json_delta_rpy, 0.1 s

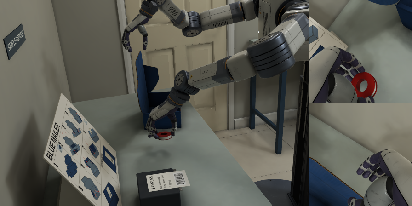R 648 -23 1120, -4 0 -100, 100 8 -4, 47, tips 15 16 124, 21 77 125, 4 78 125, -12 78 122, -27 81 109. L 558 272 867, -2 1 -100, -99 15 2, 47, tips 15 -12 124, 21 -73 125, 3 -74 125, -13 -67 121, -28 -89 109. Base. Camera 514 1348 1440, 6 -92 -39, -100 -2 -9

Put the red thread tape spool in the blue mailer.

{"right": {"grip": 0.49}, "left": {"grip": 0.33, "ring": {"ring_x": 0.0, "ring_y": 1.6, "ring_z": 0.0}}}
